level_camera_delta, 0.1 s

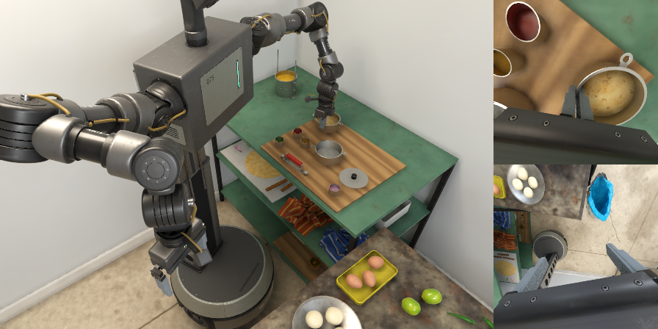R -160 698 408, 0 100 0, -52 0 -85, 110. L 320 1109 1395, 0 100 -1, 57 1 82, 5. Base. Camera 1163, -3 70 72, 100 4 0

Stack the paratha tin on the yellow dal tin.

R500500500500500500500 L500500500500500500496 B500500500
